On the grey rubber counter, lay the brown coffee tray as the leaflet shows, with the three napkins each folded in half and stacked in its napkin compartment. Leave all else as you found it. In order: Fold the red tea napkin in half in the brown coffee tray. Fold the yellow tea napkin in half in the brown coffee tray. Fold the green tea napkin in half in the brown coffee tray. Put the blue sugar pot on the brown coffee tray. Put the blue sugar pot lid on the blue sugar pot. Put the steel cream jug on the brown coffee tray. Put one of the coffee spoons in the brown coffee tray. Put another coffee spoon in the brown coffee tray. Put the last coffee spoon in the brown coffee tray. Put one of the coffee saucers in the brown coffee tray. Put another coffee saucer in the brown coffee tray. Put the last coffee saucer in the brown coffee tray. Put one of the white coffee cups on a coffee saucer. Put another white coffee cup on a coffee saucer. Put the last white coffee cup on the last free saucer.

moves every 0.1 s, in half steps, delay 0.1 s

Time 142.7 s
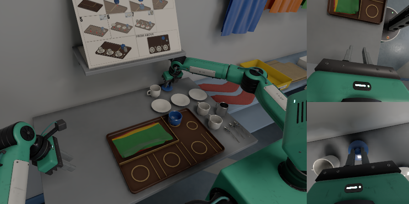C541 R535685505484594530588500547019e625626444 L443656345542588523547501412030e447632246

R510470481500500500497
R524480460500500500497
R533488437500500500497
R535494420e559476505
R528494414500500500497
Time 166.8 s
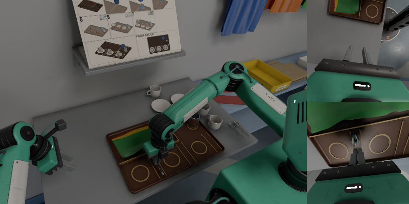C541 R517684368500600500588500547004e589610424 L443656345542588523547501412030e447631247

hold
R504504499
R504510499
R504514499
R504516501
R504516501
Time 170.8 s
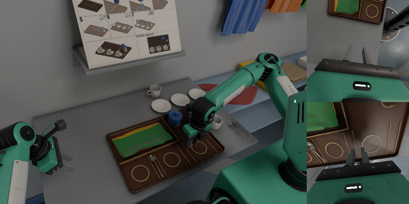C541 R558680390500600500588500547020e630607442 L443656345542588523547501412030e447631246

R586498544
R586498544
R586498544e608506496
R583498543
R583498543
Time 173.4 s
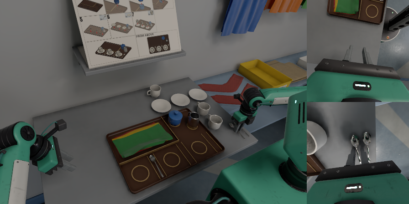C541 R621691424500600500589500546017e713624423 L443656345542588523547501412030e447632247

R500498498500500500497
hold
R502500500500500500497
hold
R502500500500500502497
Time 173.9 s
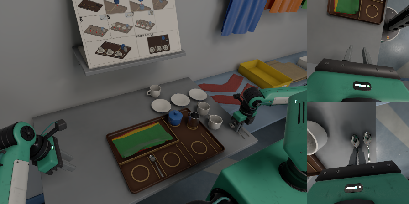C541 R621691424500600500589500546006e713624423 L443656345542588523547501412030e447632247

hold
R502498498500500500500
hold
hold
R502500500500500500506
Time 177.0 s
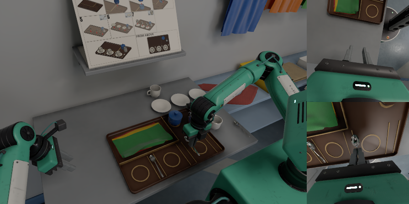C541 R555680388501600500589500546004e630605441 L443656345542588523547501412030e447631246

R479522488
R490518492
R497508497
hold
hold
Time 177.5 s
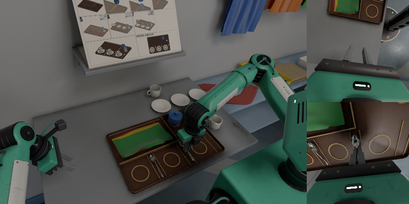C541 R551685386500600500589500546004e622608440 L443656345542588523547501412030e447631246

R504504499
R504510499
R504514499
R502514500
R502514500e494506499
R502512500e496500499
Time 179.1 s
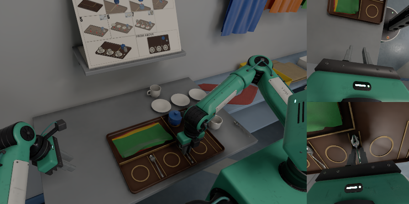C541 R551689386500600500589500546013e622610440 L443656345542588523547501412030e447631246

hold
hold
hold
hold
R502490500
R502480500500500500503
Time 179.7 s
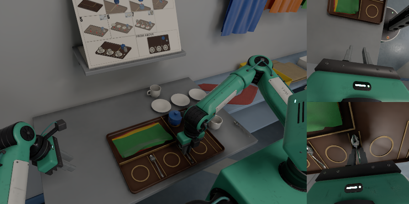C541 R551689386500600500589500546013e622610440 L443656345542588523547501412030e447631246

R502472500
R506468501500500502503
R525468511
R546472524
R567482534
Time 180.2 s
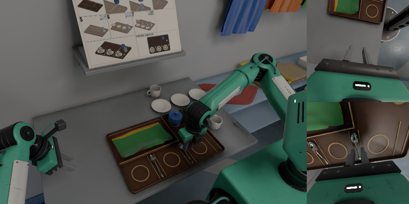C541 R553683387500600500589500546018e625606441 L443656345542588523547501412030e447631246

R577490540e590496510
R581496541e596498507
R583498541e599504502
R585498542
R588500546
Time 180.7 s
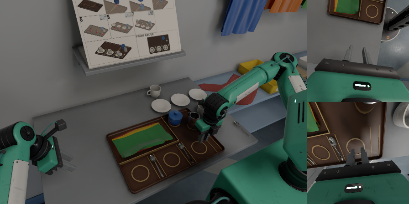C541 R572680397499600500589501546018e650606443 L443656345542588523547501412030e447631246

R588500546
R588500544e610512477
R588498544502500498500
R588498544
R588500544
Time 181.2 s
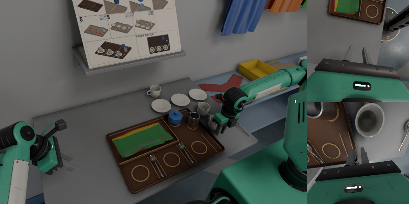C541 R594680409499600500589501546018e681610439 L443656345542588523547501412030e447631246

R588502544
R583502543
R581502541e586526446
R581508541e581530443
R579518542500502498500e574534445
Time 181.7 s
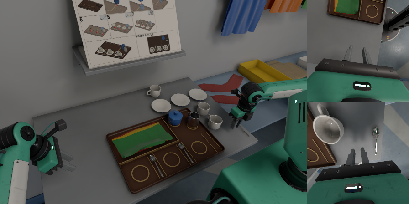C541 R616681420499600500589501546018e708618426 L443656345542588523547501412030e447631246

R560526532e552526458
R537528518502502500500
R514528507502502500500
R504526499
R502520498
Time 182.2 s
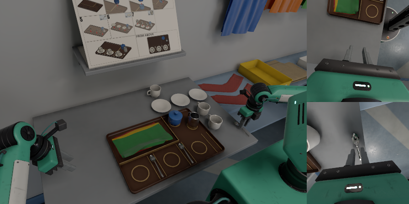C541 R628687427500600500589500545018e720625416 L443656345542588523547501412030e447632247

R502514498
hold
hold
hold
R502500500500500500497
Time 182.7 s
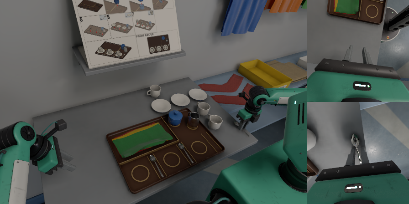C541 R629691427500600500589500545018e720625416 L443656345542588523547501412030e447632247

R502500500500500500497
R502500500500500500497
hold
R502498500500500500497
hold
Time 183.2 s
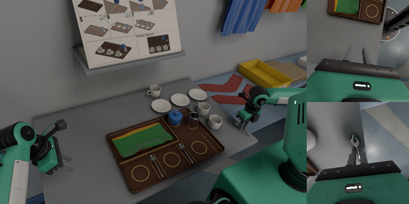C541 R629691427500600500589500545012e720626416 L443656345542588523547501412030e447632247

R500498498500500500497
hold
hold
hold
R502500500500500500497
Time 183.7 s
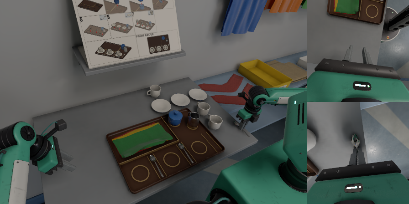C541 R628691427500600500589500545004e720625417 L443656345542588523547501412030e447632247

hold
hold
R502484498500500500506
R501470496
R500458490
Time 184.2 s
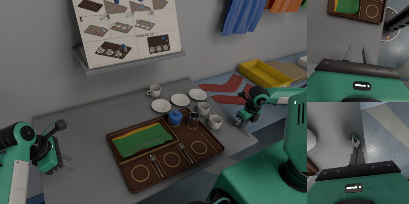C541 R628690427500600500589500545004e720625417 L443656345542588523547501412030e447632247

R494452481
R477454468500498500500
R458458458
R444468451500498500500e443458546
R435476447e430458553
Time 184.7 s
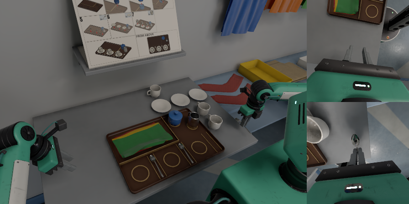C541 R624679421500600500589500546004e716621420 L443656345542588523547501412030e447632247

R431486450e420458553
R430494454498498502500e417466549
R429496458e408468545
R428498463e403470542
R427500469
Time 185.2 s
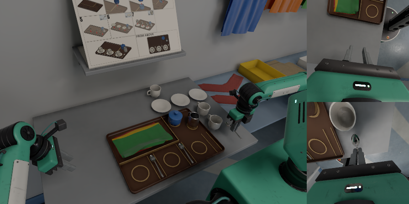C541 R606675409501600500588500547004e694610433 L443656345542588523547501412030e447631247

R428502473
R432510480
R440520489
R460530497e446506514
R480534500
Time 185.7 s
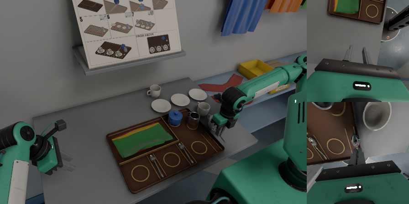C541 R587678403501600500588500547004e670607441 L443656345542588523547501412030e447631246

R495530503
R498524502
R500512502
R502504500
hold
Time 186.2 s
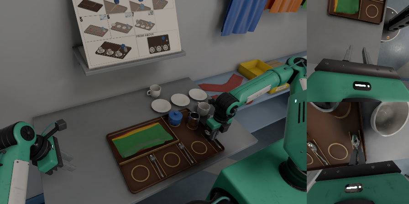C541 R584685404500600500588500547004e665609443 L443656345542588523547501412030e447631246

hold
R504504499
R502510498
R502514498
R502514498
R502512498
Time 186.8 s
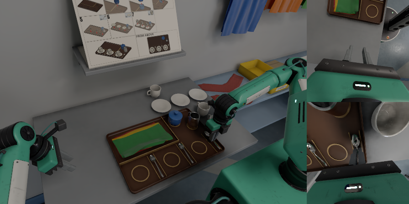C541 R584687404500600500588500547004e665611443 L443656345542588523547501412030e447631246

R502512498
hold
hold
hold
R502500500500500500510
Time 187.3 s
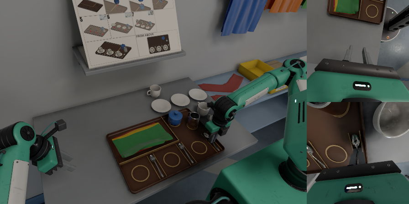C541 R584689403500600500588500547004e664612443 L443656345542588523547501412030e447631246

R502500500500500500509
hold
hold
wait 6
R502492500
R502482500500500500503
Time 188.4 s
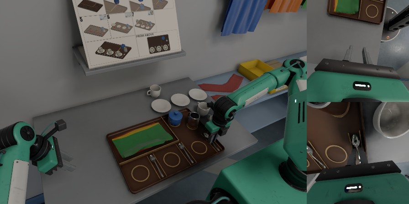C541 R584689403500600500588500547013e664612444 L443656345542588523547501412030e447631246

R502470500
R502458500500500500517
R495438507e508464490
R483424516500500500519e499456488
R469424525
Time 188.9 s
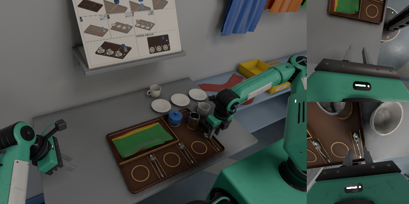C541 R583678405500600500588500547043e666607442 L443656345542588523547501412030e447631246

R460436533502500502518
R452460543505500503500
R445478549507500505518
R437490557507500505500e456494504
R432492562507500505518
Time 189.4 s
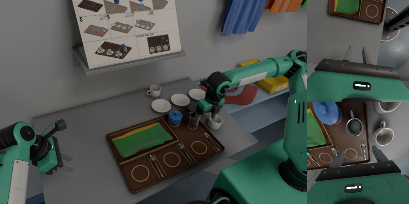C541 R570666415498600503588500547089e660601441 L443656345542588523547501412030e447631246

R429494565509500504500
R429496565509500504503
R429498565509500504500
R430502565507500505500e443506501
R430506565507500505500e440508499
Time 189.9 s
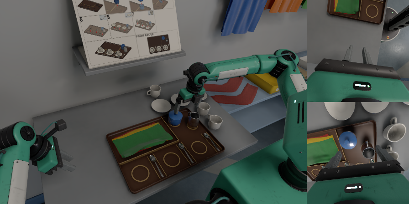C541 R550665432496599509588500547110e646602442 L443656345542588523547501412030e447631246

R430508565507500505500e436514498
R436512561507500505500e442520499
R445516557507500505500e448518497
R458528550
R468542542
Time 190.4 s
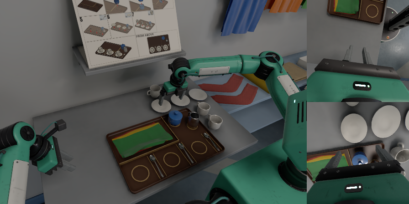C541 R533668449493599514588500547110e631605441 L443656345542588523547501412030e447631246

R480550531502500502500
R488552521
R493548514
R498544509
R500534502
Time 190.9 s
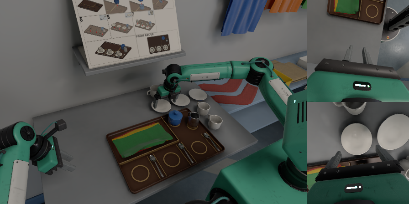C541 R528681456492599515588500547110e625613442 L443656345542588523547501412030e447631246

R502522500
R502508500
hold
hold
R502504500
R502508500
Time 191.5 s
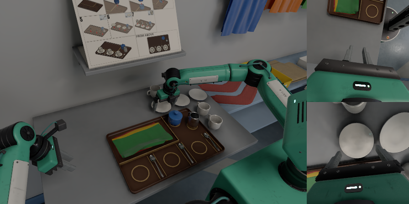C541 R528686456492599515588500547110e624615442 L443656345542588523547501412030e447631246

R502512500
R500510500
R500510500
R502510500
hold
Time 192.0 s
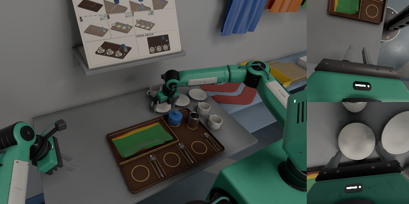C541 R528689456492599515588500547110e623617442 L443656345542588523547501412030e447631246

hold
hold
R500498502
R499498504
R497498507
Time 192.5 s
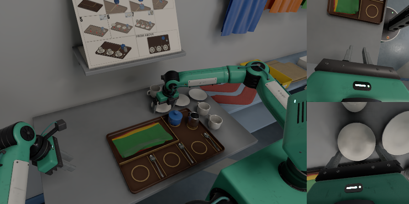C541 R528690456492599515588500547110e623618443 L443656345542588523547501412030e447631246

R498498509
R498498509
R498498509
R497498507
R499498504
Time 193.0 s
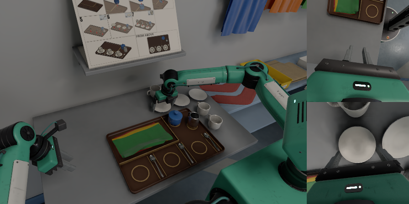C541 R527690459492599515588500547110e622618442 L443656345542588523547501412030e447631246

hold
hold
hold
R502498500500500502497
hold
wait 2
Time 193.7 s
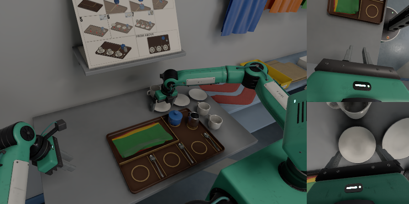C541 R526690459492598515588500547110e622619442 L443656345542588523547501412030e447631246

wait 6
R502494500
R503490497
R503486497
R503486497
R503486497
R502486498
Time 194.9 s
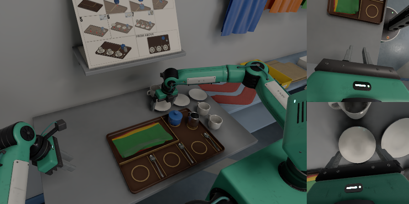C541 R526688459492598515588500547110e622618442 L443656345542588523547501412030e447631246

R502488500
hold
hold
hold
R496492491
R486484483
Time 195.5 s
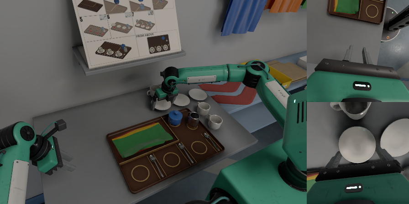C541 R526686459492598515588500547110e623617442 L443656345542588523547501412030e447631246

R475476471
R467476464
R460478460
R451482456
R442484453e437492473
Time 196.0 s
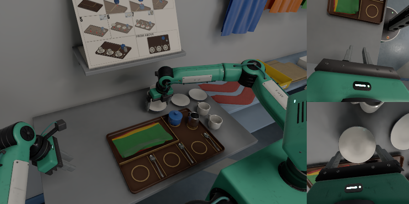C541 R518681450492598515588500547110e616615440 L443656345542588523547501412030e447631246

R440486452
R448486452
R464490451
R488492447
R509492441
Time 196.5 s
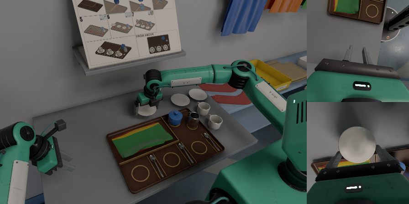C541 R505679438492598515588500547110e602613433 L443656345542588523547501412030e447631246

R522492432
R526494424
R526496423
R526496424
R530496426e499482494
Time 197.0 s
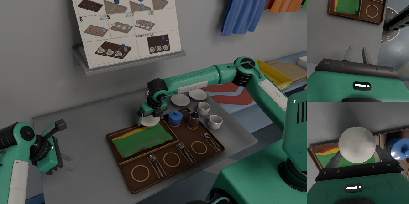C541 R510678419491598516588500547110e603609433 L443656345542588523547501412030e447631246

R535496427e501482496
R539498428e501484496
R542500429
R544498431
R544496433
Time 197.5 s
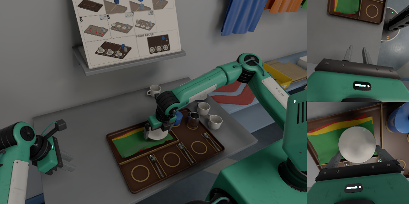C541 R519678400491598516588500547110e605604432 L443656345542588523547501412030e447631246

R545498435
R543500435
R541500437
R538500440
R536504443e487488489
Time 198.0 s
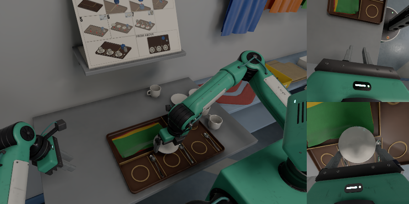C541 R530678384491598516588500547110e605601431 L443656345542588523547501412030e447631246

R535508445e485492489
R526516459e484502491
R515520476e487510497
R506520492e489512498
R503516497e495512503
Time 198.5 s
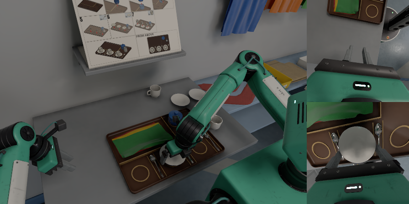C541 R536682374491598516588500547110e602600429 L443656345542588523547501412030e447632247

R504510499e496508501
Re498502500
R502498500500500500500
hold
hold
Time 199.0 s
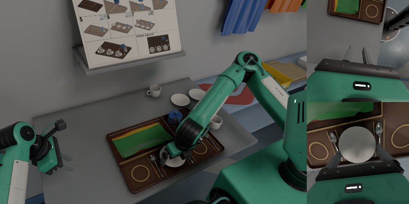C541 R536684374492598515589500547110e601601429 L443656345542588523547501412030e447631246

R502500500
R502504500
R502508500
R502510500
R504512499
R504512501
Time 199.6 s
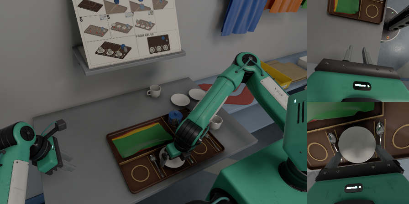C541 R536686374492598515589500547110e600602429 L443656345542588523547501412030e447631246

R502508502
R502504500
hold
hold
hold
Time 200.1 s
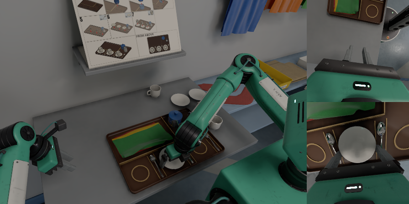C541 R536688374492598515588500547110e600603429 L443656345542588523547501412030e447631246

R502500500
hold
hold
R502498500
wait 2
R503498497
R505496493
R506496490
R508492490
R508484492
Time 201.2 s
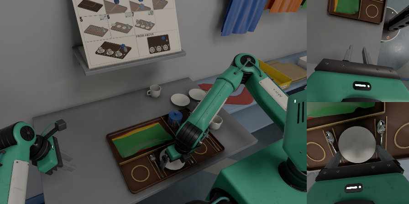C541 R537688373492598515589500547110e600603429 L443656345542588523547501412030e447631246

R506476492
R505474495
R503476495
hold
R502494500
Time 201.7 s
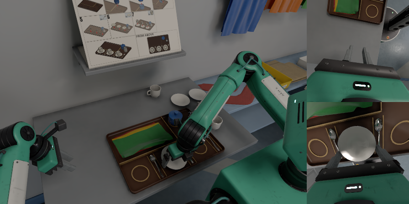C541 R538683371492598515588500547109e601600429 L443656345542588523547501412030e447631246

hold
hold
R500500502496500499500
R499500506493500495500
R498502509488500494500
R498504509487500495500
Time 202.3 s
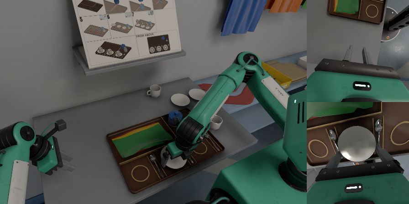C541 R537683372494599512588500547109e601602430 L443656345542588523547501412030e447631246

R499506506486500493500
R501506504486500493500
R502508500488500494500
R502508500
R502510500
